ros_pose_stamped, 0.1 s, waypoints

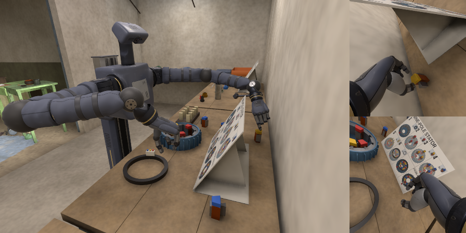R 449 -304 167, 0 1 -100, 70 71 0, 18, tips 15 24 125, 15 70 126, 6 43 74, -10 40 66, -21 39 60. L 717 194 91, 29 0 -96, -17 98 -5, 19, tips 16 -23 124, 15 -71 125, 6 -43 74, -10 -40 66, -21 -39 59. Base. Camera 741 -792 505, -44 82 -36, 89 46 -4
right_pose: {position: {x: 0.4488, y: -0.3036, z: 0.1669}, orientation: {x: -0.378, y: -0.926, z: -0.003, w: 0.000}}
right_gripper: {position: 0.0180}
right_thumb: {thumb_x: 0.0147, thumb_y: 0.0236, thumb_z: 0.1245}
right_index: {index_x: 0.0154, index_y: 0.0700, index_z: 0.1256}
right_middle: {middle_x: 0.0065, middle_y: 0.0432, middle_z: 0.0738}
right_ring: {ring_x: -0.0100, ring_y: 0.0404, ring_z: 0.0658}
right_little: {little_x: -0.0212, little_y: 0.0388, little_z: 0.0598}
left_pose: {position: {x: 0.7167, y: 0.1943, z: 0.0908}, orientation: {x: -0.089, y: 0.986, z: -0.011, w: 0.144}}
left_gripper: {position: 0.0187}
left_thumb: {thumb_x: 0.0156, thumb_y: -0.0233, thumb_z: 0.1241}
left_index: {index_x: 0.0153, index_y: -0.0708, index_z: 0.1253}
left_middle: {middle_x: 0.0064, middle_y: -0.0432, middle_z: 0.0738}
left_ring: {ring_x: -0.0099, ring_y: -0.0402, ring_z: 0.0660}
left_little: {little_x: -0.0210, little_y: -0.0391, little_z: 0.0595}
base: {forward: 0.0000, left: 0.0000, turn_left: 0.000}

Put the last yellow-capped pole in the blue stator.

right_pose: {position: {x: 0.4489, y: -0.3027, z: 0.1660}, orientation: {x: -0.377, y: -0.926, z: -0.003, w: 0.000}}
right_gripper: {position: 0.0183}
right_thumb: {thumb_x: 0.0149, thumb_y: 0.0238, thumb_z: 0.1246}
right_index: {index_x: 0.0154, index_y: 0.0694, index_z: 0.1255}
right_middle: {middle_x: 0.0065, middle_y: 0.0433, middle_z: 0.0740}
right_ring: {ring_x: -0.0101, ring_y: 0.0406, ring_z: 0.0655}
right_little: {little_x: -0.0210, little_y: 0.0387, little_z: 0.0597}
left_pose: {position: {x: 0.7147, y: 0.1938, z: 0.0667}, orientation: {x: -0.089, y: 0.986, z: -0.011, w: 0.143}}
left_gripper: {position: 0.0122}
left_thumb: {thumb_x: 0.0156, thumb_y: -0.0273, thumb_z: 0.1241}
left_index: {index_x: 0.0153, index_y: -0.0651, index_z: 0.1253}
left_middle: {middle_x: 0.0063, middle_y: -0.0433, middle_z: 0.0741}
left_ring: {ring_x: -0.0099, ring_y: -0.0403, ring_z: 0.0659}
left_little: {little_x: -0.0214, little_y: -0.0392, little_z: 0.0588}
base: {forward: -0.0002, left: 0.0000, turn_left: 0.000}
